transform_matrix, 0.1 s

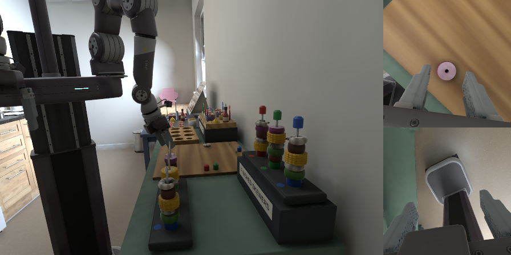R 309 -113 231, 0 0 -100, -26 -97 0, 94. L 218 332 74, -3 39 -92, 100 6 -1, 48. Base. Camera 921 -23 317, -81 55 -23, 57 82 -4
right matrix: 0.966 -0.258 0.000 0.309 -0.258 -0.966 0.000 -0.113 0.000 0.000 -1.000 0.231; gripper: 0.094
left matrix: -0.053 0.998 -0.035 0.218 0.920 0.062 0.388 0.332 0.390 -0.012 -0.921 0.074; gripper: 0.048
base: 0.000 0.000 0.000

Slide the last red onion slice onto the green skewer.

right matrix: 0.966 -0.258 0.000 0.309 -0.258 -0.966 -0.001 -0.114 0.000 0.001 -1.000 0.231
left matrix: -0.054 0.998 -0.037 0.215 0.918 0.064 0.393 0.335 0.394 -0.013 -0.919 0.073
